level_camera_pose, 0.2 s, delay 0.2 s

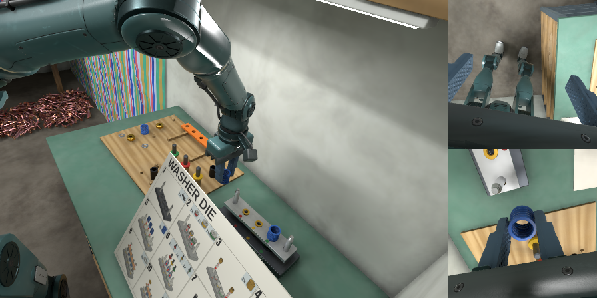R 62 484 512, -1 100 1, -77 0 -63, 29. L -684 199 700, 0 100 0, 94 0 33, 110. Base. Camera 637, 8 62 78, 99 -12 0
R515621378499600501423500437029 L329550425500600500594500533110 B500500500

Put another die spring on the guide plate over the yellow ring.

R536625365500600501425500434020
